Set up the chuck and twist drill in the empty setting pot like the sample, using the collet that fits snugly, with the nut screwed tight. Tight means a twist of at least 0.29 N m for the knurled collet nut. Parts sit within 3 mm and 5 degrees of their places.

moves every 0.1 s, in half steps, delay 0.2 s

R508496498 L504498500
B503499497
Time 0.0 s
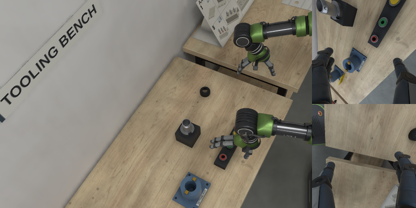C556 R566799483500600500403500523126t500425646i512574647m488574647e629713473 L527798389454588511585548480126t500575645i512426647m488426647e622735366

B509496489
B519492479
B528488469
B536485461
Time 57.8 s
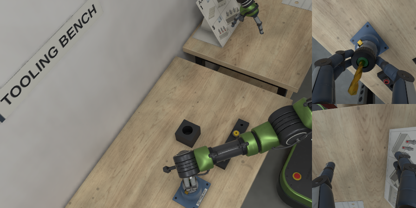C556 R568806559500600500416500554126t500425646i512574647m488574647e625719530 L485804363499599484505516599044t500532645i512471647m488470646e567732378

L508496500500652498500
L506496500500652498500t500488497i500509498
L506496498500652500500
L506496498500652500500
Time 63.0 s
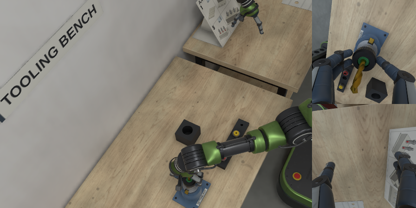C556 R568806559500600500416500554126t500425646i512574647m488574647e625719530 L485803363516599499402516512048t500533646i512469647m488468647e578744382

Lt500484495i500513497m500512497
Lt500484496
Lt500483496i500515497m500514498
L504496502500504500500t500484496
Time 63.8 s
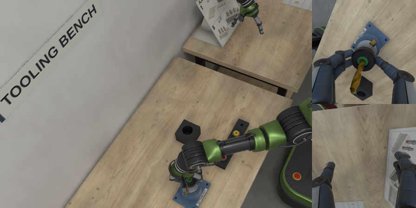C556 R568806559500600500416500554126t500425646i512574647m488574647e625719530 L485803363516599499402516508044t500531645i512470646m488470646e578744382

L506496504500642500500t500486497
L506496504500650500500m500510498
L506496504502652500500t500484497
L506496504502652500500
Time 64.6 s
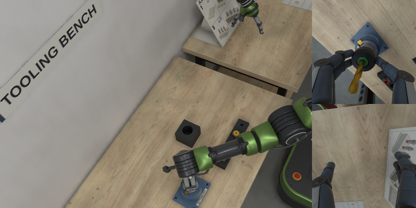C556 R568806559500600500416500554126t500425646i512574647m488574647e625719530 L485803363501599483494517598044t500531645i512470646m488470646e570735378

L508496498500652498500
L506496498500652498500
L506496498500652498500t500487497m500509498
L506496496500652498500i500510498
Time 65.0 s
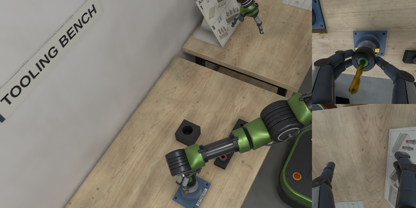C556 R568806559500600500416500554126t500425646i512574647m488574647e625719530 L485803363487599490576516563044t500532645i512470647m488471646e561724378

L504496496498652500500
L504496496498654500500
L504496496496654500500
L502496496496654500500
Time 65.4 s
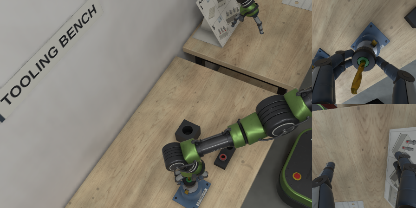C556 R568806559500600500416500554126t500425646i512574647m488574647e625719530 L485804363484599502599516497044t500532645i512470647m488471646e559722380

L500496496496652500500
L500496496498652500500
L500496498498652500500
L500496498498654502500
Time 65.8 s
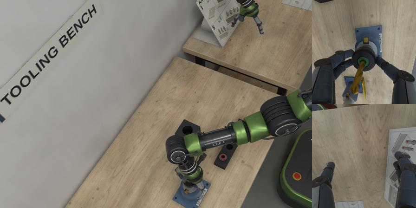C556 R568806559500600500416500554126t500425646i512574647m488574647e625719530 L485804363492599514556516418044t500532645i512470647m488471646e565731384

L498496500498654502500
L498496500498654502500
L498496502498652502500
L500496502500648502500
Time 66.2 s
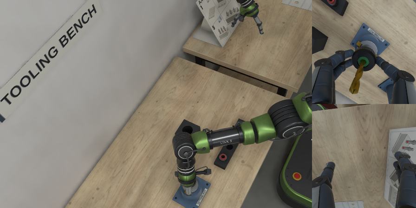C556 R568806559500600500416500554126t500425646i512574647m488574647e625719530 L485804363505599516476516404044t500532645i512470647m488471646e572740386

L500496502500632502500
L500496502500610502500t500490498i500508498m500507499
L500496502500574502500t500497500i500503500m500502500
L502496502500536502500t500501500i500499500m500499500
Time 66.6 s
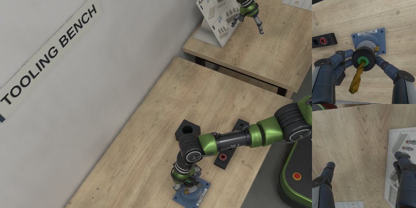C556 R568806559500600500416500554126t500425646i512574647m488574647e625719530 L485804363514599508417516446044t500532645i512470647m488471646e577744385

L502496500500490502500t500502500i500498500m500498500
L504498498500452502500t500504500i500497500m500497500
L506498498500412500500
L506498498500384500500t500501500m500498500
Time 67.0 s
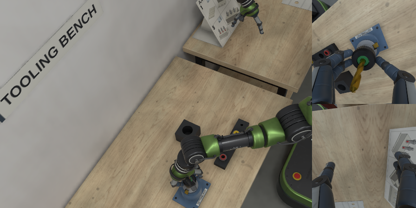C556 R568806559500600500416500554126t500425646i512574647m488574647e625719530 L485803363514599507414515452049t500534645i512467647m488468647e578744385

L506498498500368500500i500498500m500498500
L506496498498360500500t500501500
L506496498498358502500
L506496498498356500500m500499500
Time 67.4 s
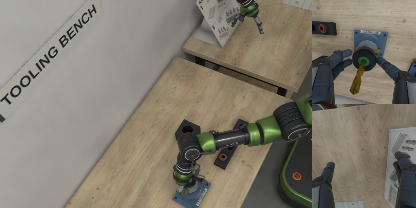C556 R568806559500600500416500554126t500425646i512574647m488574647e625719530 L485804363507599515461516409053t500536645i512465647m488466647e574741386

L506496500498356500500
L504496500498358500500
L506496502498358500500
L506496500498358500500
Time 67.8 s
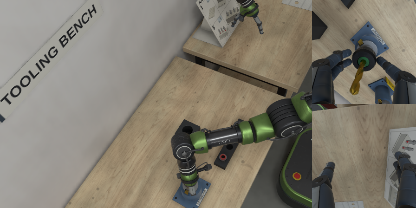C556 R568806559500600500416500554126t500425646i512574647m488574647e625719530 L485804363494599515537516409054t500536645i512465647m488466647e567734385

L508496502500356498500
L508496502500356498500
L508494502500358498500
L508494502500360500500i500505499m500504500
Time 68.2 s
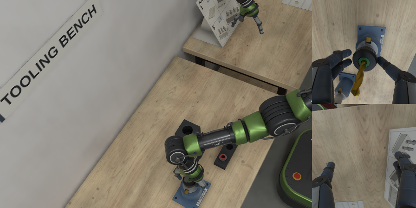C556 R568806559500600500416500554126t500425646i512574647m488574647e625719530 L485804363485599506591516462054t500537645i512465647m488465647e561725382

L508494502500374500500m500505500
L508494502500396500500i500505500m500505500
L508496502502432498500t500495500i500502500m500502500
L506496502502464500500t500488498i500506499m500506499
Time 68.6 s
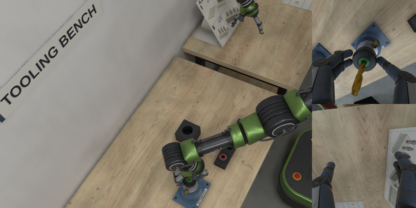C556 R568806559500600500416500554126t500425646i512574647m488574647e625719530 L485804363484599495596516524051t500537645i512469646m488469647e559722380

Lt500483496i500511497m500511497
Lt500484496i500513497m500512497
Lt500483496i500514497m500514497
hold
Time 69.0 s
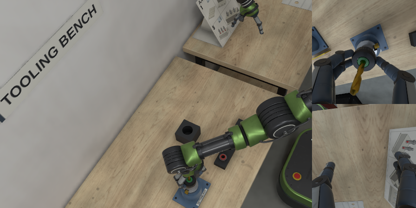C556 R568806559500600500416500554126t500425646i512574647m488574647e625719530 L485804363486599493588516545044t500532644i512471646m488471646e559722378

Lm500513497
Lt500484496i500513497
L508494500
Lt500485497i500512498m500512498
hold
Lt500486497m500512497
Li500512497
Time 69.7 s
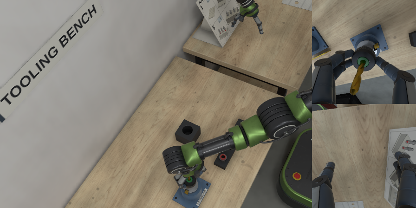C556 R568806559500600500416500554126t500425646i512574647m488574647e625719530 L485804363486599493588516545044t500532645i512471647m488471647e560723378

Lt500487497m500511497
Lt500488497i500511497
L506494500500514500500t500481495i500517496m500516496
L508494500500540500500t500474491i500522493m500521493
L506494498500576500500t500473491m500522493
L506494498498610500500t500473491i500523493m500522493
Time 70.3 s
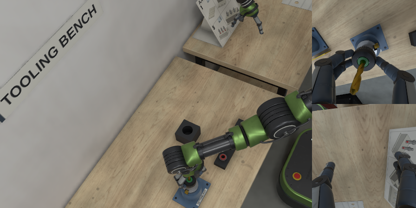C556 R568806559500600500416500554126t500425646i512574647m488574647e625719530 L485804363486599494591516539043t500531645i512471646m488471646e560723379

L506494496498634500500
L506494496498644500500
L504494496500650500500
L504494496498650498500
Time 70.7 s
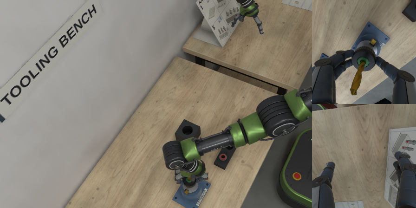C556 R568806559500600500416500554126t500425646i512574647m488574647e625719530 L486804363484599504596516476043t500531644i512471646m488471646e561725381

L502494498498652500500
L502494498498652500500
L502494498498642500500
L502494498498622500500
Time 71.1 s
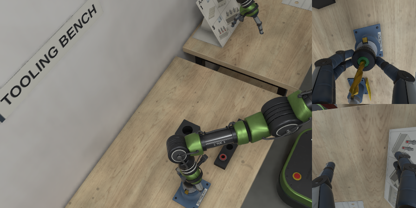C556 R568806559500600500416500554126t500425646i512574647m488574647e625719530 L485804363493599514547516413043t500531644i512471646m488471646e566733384

L502494498498598500500
L504494500498574500500
L504494500500558502500
L504494500500546502500
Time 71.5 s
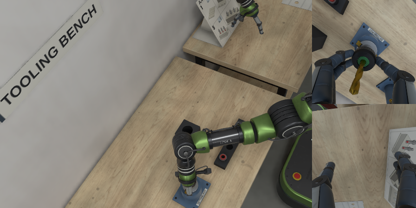C556 R568806559500600500416500554126t500425646i512574647m488574647e625719530 L485804363502599515490515402042t500531644i512471646m488471646e572739386

L504494500500540502500
L504494500500538500500
L504494500500534500500
L504494500500528500500
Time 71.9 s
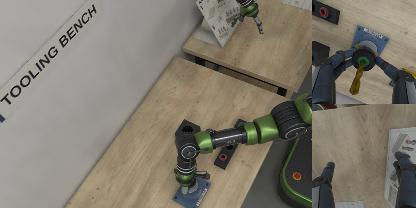C556 R568806559500600500416500554126t500425646i512574647m488574647e625719530 L485804363506599514468515407042t500531644i512471646m488471646e574741386

L504494500500522502500
L504494500500518502500
L506494500502516500500
L506494500502516500500
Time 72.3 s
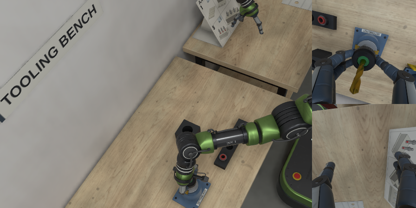C556 R568806559500600500416500554126t500425646i512574647m488574647e625719530 L485804363507599513457515411042t500531644i512471646m488472646e575742386

L506494498502516500500
L506496500500516500500
L506496500500516500500
L506496500500516500500
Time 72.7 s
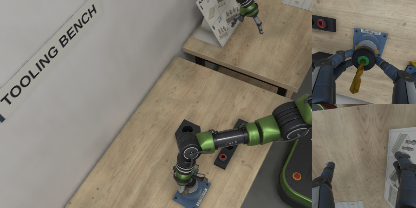C556 R568806559500600500416500554126t500425646i512574647m488574647e625719530 L485804363508599513451515414042t500531644i512471647m488472646e575742386

L504496500500498500500
hold
hold
hold
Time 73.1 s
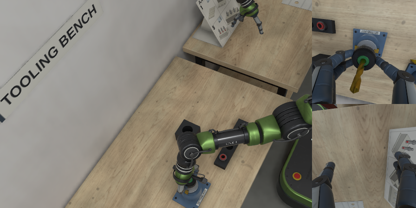C556 R568806559500600500416500554126t500425646i512574647m488574647e625719530 L485804363508599512451514414042t500531644i512471647m488472646e575742386

hold
Lt500485496i500514496m500512497
Lt500499500i500501500m500501500
Lt500501500i500499500m500499500
L506494500t500503500i500498500m500498500
L506486500t500503500i500497500m500497500
L506472500t500507500i500493500m500492500
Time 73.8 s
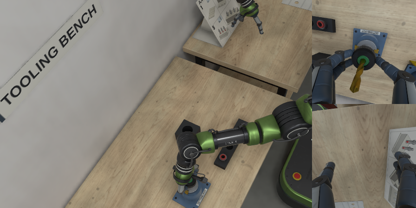C556 R568806559500600500416500554126t500425646i512574647m488574647e625719530 L485803363508599512451514414046t500532645i512469647m488469647e575742386

L504444500t500510501i500489500m500487500
L504418500m500489500
L504390500m500495500
L508378502
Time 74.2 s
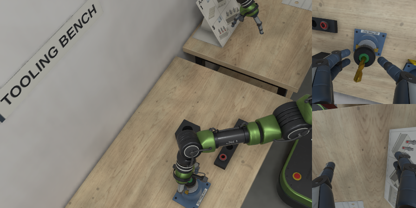C556 R568806559500600500416500554126t500425646i512574647m488574647e625719530 L485797362508599512450515414066t500542645i512459647m488458647e575742386

L528382506
L552396512
L578422518
L590444521
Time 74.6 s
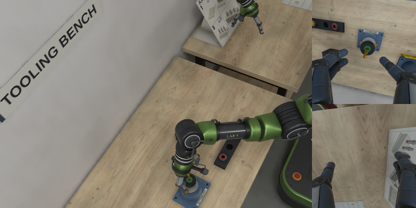C556 R568806559500600500416500554126t500425646i512574647m488574647e625719530 L488779363507599512450514414069t500544646i512457647m488457647e575743386

L582466519
L562478514
L538488508
hold
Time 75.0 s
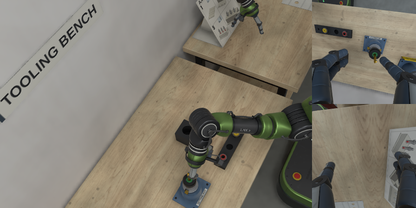C556 R568806559500600500416500554126t500425646i512574647m488574647e625719530 L499772366507599512450514414070t500544646i512457647m488457647e582748387

L508498502
hold
hold
hold
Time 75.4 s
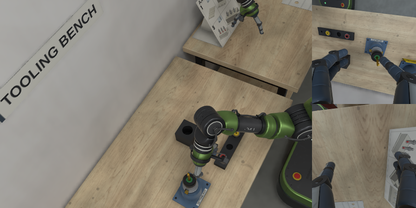C556 R568806559500600500416500554126t500425646i512574647m488574647e625719530 L502771366508599512450515414070t500544646i512457647m488457647e584749388

hold
hold
L502500502
L500500502
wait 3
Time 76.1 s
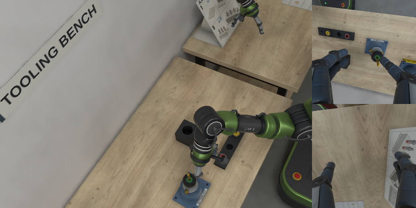C556 R568806559500600500416500554126t500425646i512574647m488574647e625719530 L502771366508599512451515414070t500544646i512457647m488457647e584749388

hold
hold
hold
hold
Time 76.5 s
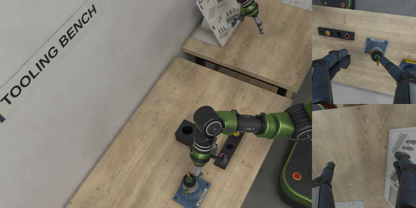C556 R568806559500600500416500554126t500425646i512574647m488574647e625719530 L502771366508599512451515414070t500544646i512457647m488457647e584749388

hold
hold
hold
hold
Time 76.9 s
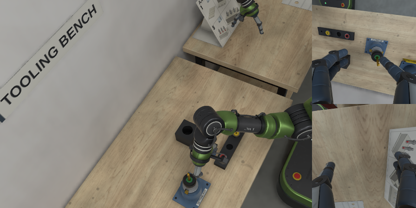C556 R568806559500600500416500554126t500425646i512574647m488574647e625719530 L502771366508599512451515414070t500544646i512457647m488457647e584749388

done
